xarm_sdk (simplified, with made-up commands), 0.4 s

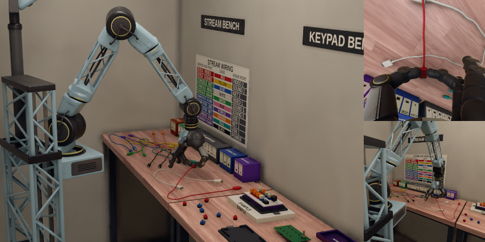R 547 -244 58, 10 5 -99, -35 93 1, 11, tips 0 -20 158, 30 100 175, 0 15 160, -30 96 176. Base. Camera -902 -2157 818, 57 79 -23, 81 -59 1
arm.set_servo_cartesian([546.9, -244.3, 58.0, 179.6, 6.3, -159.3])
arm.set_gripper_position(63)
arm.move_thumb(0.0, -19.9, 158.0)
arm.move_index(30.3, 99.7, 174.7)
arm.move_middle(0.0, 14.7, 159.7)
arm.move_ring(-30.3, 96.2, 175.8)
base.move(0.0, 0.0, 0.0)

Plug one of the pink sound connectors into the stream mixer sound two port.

arm.set_servo_cartesian([550.9, -344.2, 56.2, 179.5, 6.4, -179.8])
arm.set_gripper_position(0)
arm.move_thumb(0.0, -3.3, 147.9)
arm.move_index(30.3, 99.4, 174.9)
arm.move_middle(0.0, -10.1, 143.7)
arm.move_ring(-30.3, 94.6, 176.3)
base.move(-0.1, 0.0, 0.0)
